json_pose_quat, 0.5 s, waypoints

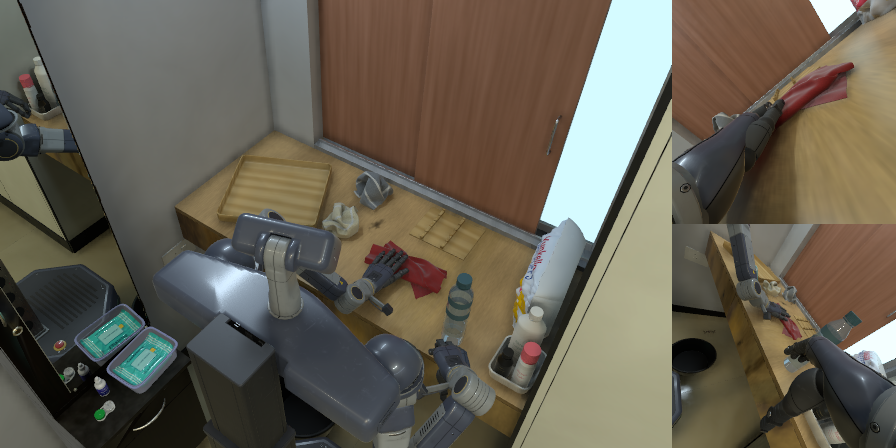R 293 -231 932, 15 15 -98, 71 67 21, 96, tips 15 -12 123, 21 105 125, 4 106 125, -13 107 122, -28 104 102. L 575 88 756, 47 1 -88, -88 -2 -47, 29, tips 55 -104 74, 27 -145 95, 4 -151 105, -18 -145 97, -40 -123 85. Base. Camera -453 -498 2235, 55 43 -72, 60 -80 -1
{"right": {"position": [0.293, -0.231, 0.932], "rotation": [0.040, 0.393, 0.914, 0.099], "gripper": 0.096, "thumb": [0.015, -0.012, 0.123], "index": [0.021, 0.105, 0.125], "middle": [0.004, 0.106, 0.125], "ring": [-0.013, 0.107, 0.122], "little": [-0.028, 0.104, 0.102]}, "left": {"position": [0.575, 0.088, 0.756], "rotation": [0.175, -0.695, 0.676, -0.170], "gripper": 0.029, "thumb": [0.055, -0.104, 0.074], "index": [0.027, -0.145, 0.095], "middle": [0.004, -0.151, 0.105], "ring": [-0.018, -0.145, 0.097], "little": [-0.040, -0.123, 0.085]}, "base": [0.000, 0.000, 0.000]}

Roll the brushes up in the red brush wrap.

{"right": {"index": [0.021, 0.106, 0.124], "ring": [-0.013, 0.106, 0.122], "little": [-0.028, 0.105, 0.102]}, "left": {"position": [0.574, 0.087, 0.755], "rotation": [0.173, -0.695, 0.677, -0.168], "gripper": 0.030, "thumb": [0.055, -0.104, 0.075], "index": [0.027, -0.145, 0.096], "middle": [0.004, -0.154, 0.099], "ring": [-0.018, -0.145, 0.098]}}
